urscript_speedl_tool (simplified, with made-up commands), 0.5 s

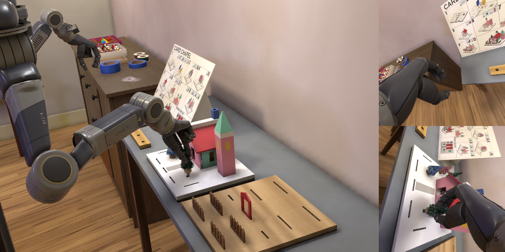R -65 564 1128, 38 92 -4, 12 0 99, 17, tips 15 29 125, 24 62 126, 7 60 125, -10 41 61, -21 40 55. L -433 411 1685, 0 100 0, -70 0 -72, 28, tips 15 -25 124, 24 -68 125, 6 -68 125, -10 -40 66, -21 -39 59. Base. Camera 635, -4 39 92, 100 9 0

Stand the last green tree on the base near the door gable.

right: speedl(in_tool([0.004, -0.001, 0.009, 0.02, 0.01, -0.01]), a=5)
right: rq_move(252)
right: set_thumb([0.000, 0.000, 0.000])
right: set_index([0.000, 0.000, 0.000])
right: set_middle([0.000, 0.000, 0.000])
right: set_ring([0.000, 0.000, 0.000])
right: set_little([0.000, 0.000, 0.000])
left: speedl(in_tool([0.000, 0.000, 0.000, 0.00, 0.00, 0.00]), a=5)
left: rq_move(182)
left: set_thumb([0.000, 0.000, 0.000])
left: set_index([0.000, 0.000, 0.000])
left: set_middle([0.000, 0.000, 0.000])
left: set_ring([0.000, 0.000, 0.000])
left: set_little([0.000, 0.000, 0.000])
set_base([0.000, 0.000, 0.000])
